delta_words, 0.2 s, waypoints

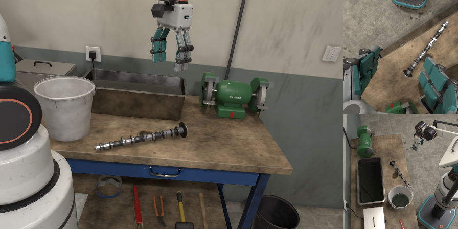R 17 214 718, 0 100 0, -70 0 71, 84. Camera 632, 5 48 88, 99 -11 0

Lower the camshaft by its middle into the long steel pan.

R left 12 down 74 away 45 cw 5 close 15
